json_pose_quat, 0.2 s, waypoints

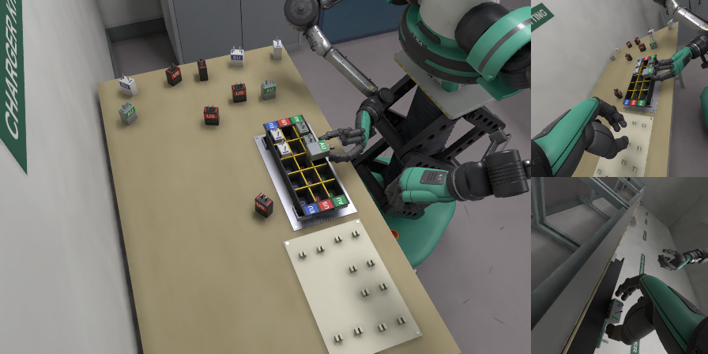R 403 80 864, 99 -12 -5, 12 99 9, 52, tips 15 13 124, 24 80 126, 6 81 125, -9 40 66, -22 39 60. L 402 372 1004, 3 -4 -100, -62 78 -5, 13, tips 15 -33 124, 24 -61 126, 6 -61 125, -10 -41 66, -22 -39 60. Base. Camera 857 701 1751, -24 -54 -80, -92 40 0
{"right": {"position": [0.403, 0.080, 0.864], "rotation": [0.691, 0.076, 0.719, -0.008], "gripper": 0.052, "thumb": [0.015, 0.013, 0.124], "index": [0.024, 0.080, 0.126], "middle": [0.006, 0.081, 0.125], "ring": [-0.009, 0.040, 0.066], "little": [-0.022, 0.039, 0.060]}, "left": {"position": [0.402, 0.372, 1.004], "rotation": [0.008, -0.330, 0.944, -0.022], "gripper": 0.013, "thumb": [0.015, -0.033, 0.124], "index": [0.024, -0.061, 0.126], "middle": [0.006, -0.061, 0.125], "ring": [-0.010, -0.041, 0.066], "little": [-0.022, -0.039, 0.060]}, "base": [0.000, 0.000, 0.000]}

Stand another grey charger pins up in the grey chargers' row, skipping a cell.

{"right": {"position": [0.404, 0.079, 0.864], "rotation": [0.691, 0.075, 0.719, -0.008], "gripper": 0.050, "thumb": [0.015, 0.016, 0.124], "index": [0.024, 0.079, 0.126], "middle": [0.006, 0.079, 0.125], "little": [-0.021, 0.039, 0.060]}, "left": {"gripper": 0.014, "ring": [-0.010, -0.041, 0.065], "little": [-0.021, -0.039, 0.060]}}
